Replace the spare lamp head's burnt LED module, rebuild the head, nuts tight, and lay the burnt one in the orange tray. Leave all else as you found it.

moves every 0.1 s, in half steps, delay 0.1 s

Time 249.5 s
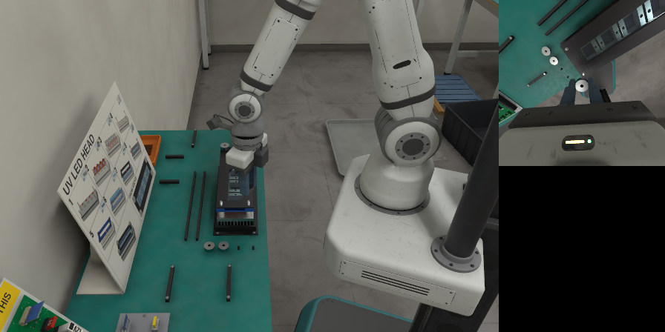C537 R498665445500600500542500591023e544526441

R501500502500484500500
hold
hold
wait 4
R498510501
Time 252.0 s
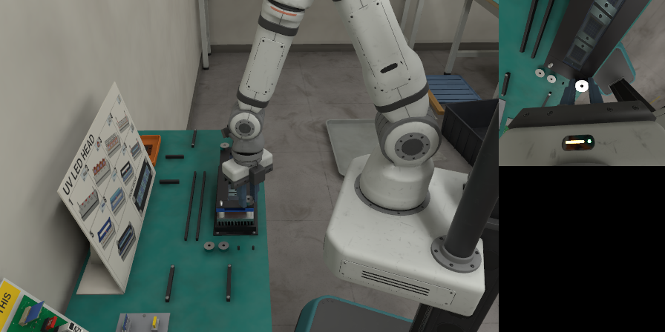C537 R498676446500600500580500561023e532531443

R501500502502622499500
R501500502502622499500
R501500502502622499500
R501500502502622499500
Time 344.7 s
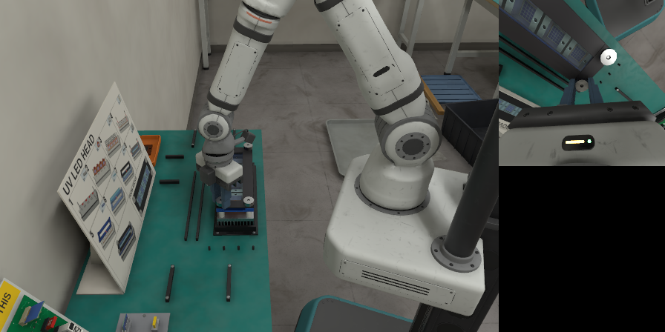C537 R482676446500600500562500421023e524536443

R499500498500622500500
R497500500502622499500
R498500501502622499500
R498500501501624502500
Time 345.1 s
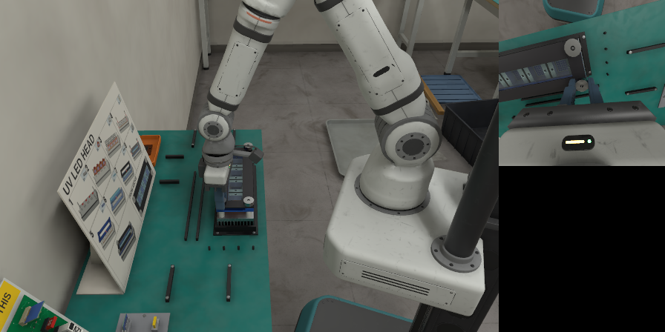C537 R482676446500600500478500403023e524536443

R498500501501624502500
R498500501500622500500
R498500501500622500500
R498500501502622499500
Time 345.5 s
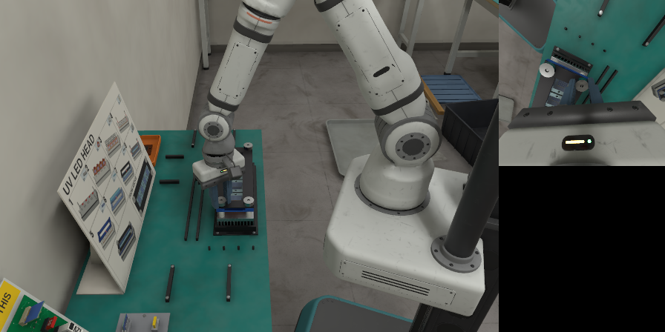C537 R482676446500600500410500457023e524536443

R498500501502622499500
R500500503500624500500
R500500503500622500500
R501500502500606500500
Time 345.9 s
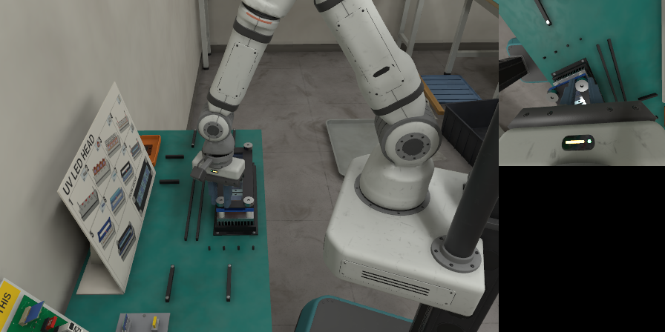C537 R482676446500600500406500533023e524536443

R501500502500586500500
R501500502500550500500
R501500502500518500500
hold
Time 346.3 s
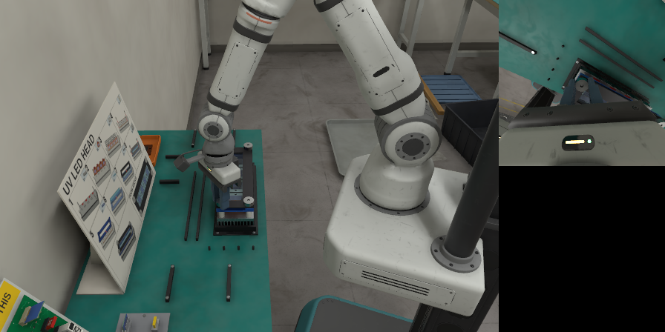C537 R482677446499600500442500582023e524536443

hold
R501500502500482500510
R501500502500460500509
R501500502500426500500
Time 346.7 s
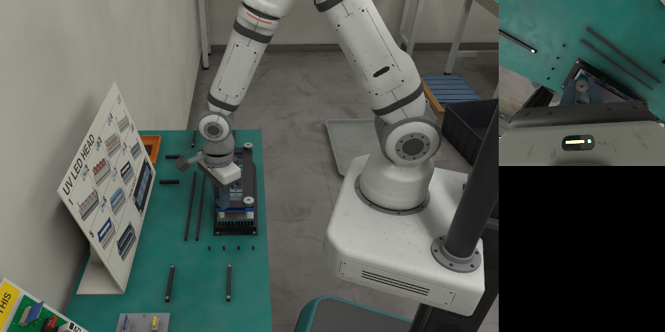C537 R482677446499600500437500578024e524536443

R500500500500394500500
R500500500500380500500
R500500500500378500500
R500500500500378500500
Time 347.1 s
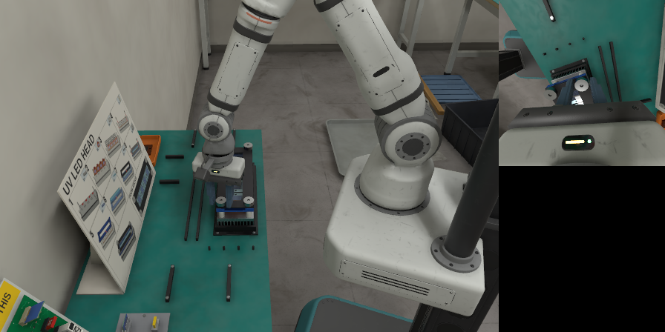C537 R482677446499600500401499513032e524536443

R500500500500376500500
R500500500500376500500
R500500500500378500500
R502500499500378500500
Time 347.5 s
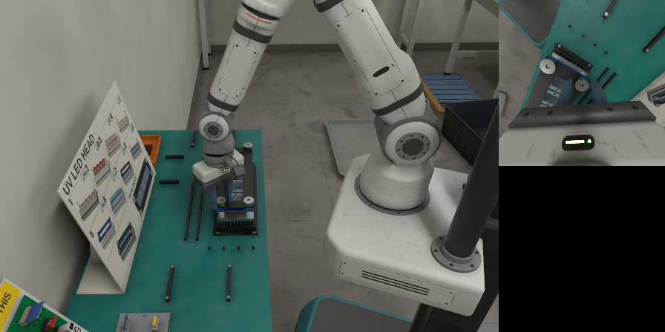C537 R482677446499600500428499431032e524536443

R502500499500378500500
R500498500500378500500
R500498500500378500500
R500500500500376500500
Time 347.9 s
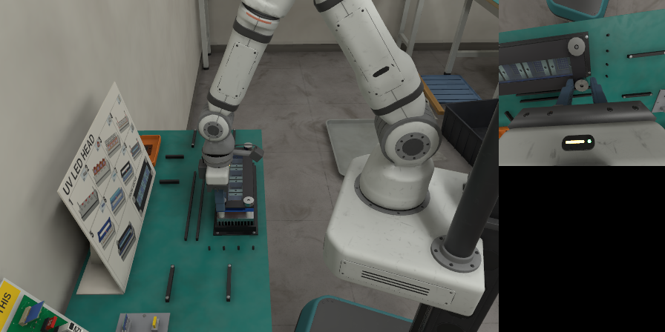C537 R482677446500600500498500400032e524536443

R500500500500376500500
R500500500500378500500
R500500500500378500500
R500500500500378500500
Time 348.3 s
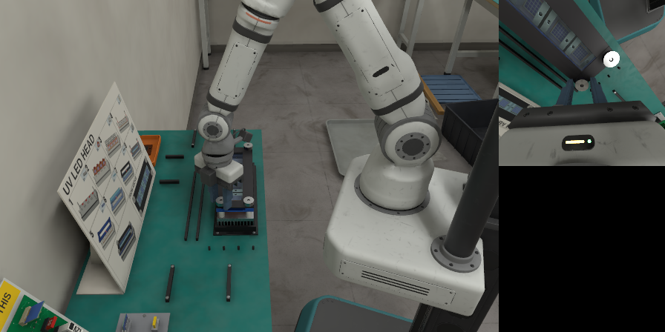C537 R482677446500600500583500445032e524536443

R500500500500378500500
R500500500500376500500
R500500500500376500500
R500498500498378501500
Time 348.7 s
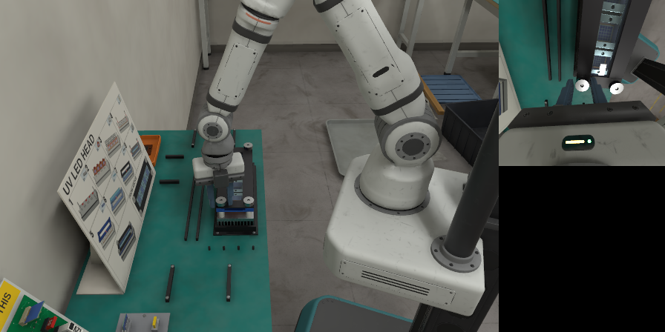C537 R482677446500600500595500531032e524536443

R501498502498380501500
R501500502500394500500
R500500500500414500500
R499500498500450500500
